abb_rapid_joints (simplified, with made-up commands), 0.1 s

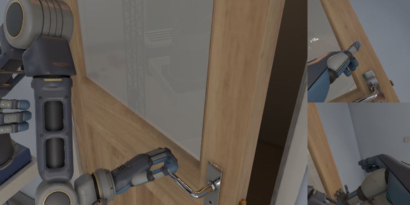R joints -32 -23 -28 135 -78 -31 124, 563 2 1335, 22 90 -37, 96 -15 22, 81, tips 13 -10 103, 18 89 104, 3 90 105, -11 90 102. L joints 15 41 37 121 61 -99 -8, 733 190 1095, 66 49 -57, -12 -68 -72, 0, tips 54 -80 67, 19 -67 88, 4 -71 93, -11 -66 89. Torso joints 583. Camera 964 -248 1611, -43 71 -55, 86 52 -1
T_ROB_R: MoveAbsJ [-32.1,-22.7,-27.7,134.9,-77.8,-31.3,124.2], v10, fine, tool0;
T_ROB_R: g_MoveTo 80.6;
T_ROB_R: Set_thumb [12.5,-10.3,103.3];
T_ROB_R: Set_index [17.8,89.0,104.3];
T_ROB_R: Set_middle [3.3,89.6,105.3];
T_ROB_R: Set_ring [-10.6,89.9,102.2];
T_ROB_L: MoveAbsJ [14.9,40.7,37.0,121.4,60.7,-99.2,-8.1], v10, fine, tool0;
T_ROB_L: g_MoveTo 0.0;
T_ROB_L: Set_thumb [54.3,-80.4,67.1];
T_ROB_L: Set_index [19.2,-67.5,88.1];
T_ROB_L: Set_middle [4.2,-70.6,93.2];
T_ROB_L: Set_ring [-10.9,-66.1,88.7];
Set_torso [583.1];

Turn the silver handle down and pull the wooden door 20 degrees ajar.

T_ROB_L: MoveAbsJ [14.0,40.5,37.4,121.2,61.7,-99.7,-8.5], v100, fine, tool0;
T_ROB_L: Set_thumb [54.3,-79.9,67.4];
T_ROB_L: Set_index [19.3,-67.6,88.2];
T_ROB_L: Set_middle [4.5,-70.7,93.4];
T_ROB_L: Set_ring [-10.7,-66.4,89.1];
